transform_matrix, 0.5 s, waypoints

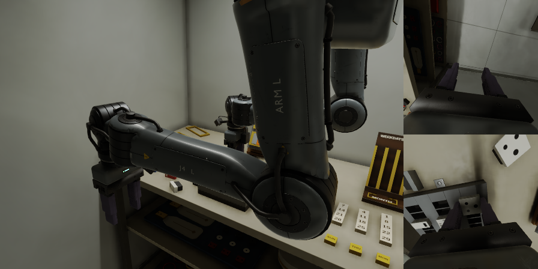R 314 -267 60, -3 0 -100, 0 -100 0, 44. L 330 230 133, 0 0 -100, 0 100 0, 55. Base. Camera -105 532 500, 55 -76 -35, -81 -58 -1
right matrix: 1.000 -0.003 -0.027 0.314 -0.003 -1.000 0.004 -0.267 -0.027 -0.004 -1.000 0.060; gripper: 0.044
left matrix: -1.000 -0.001 0.002 0.330 -0.001 1.000 -0.002 0.230 -0.002 -0.002 -1.000 0.133; gripper: 0.055
base: 0.000 0.000 0.000

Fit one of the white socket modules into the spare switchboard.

right matrix: 1.000 -0.002 -0.027 0.314 -0.002 -1.000 0.004 -0.266 -0.027 -0.004 -1.000 0.062; gripper: 0.055
left matrix: -1.000 -0.001 0.002 0.329 -0.001 1.000 -0.002 0.230 -0.002 -0.002 -1.000 0.132
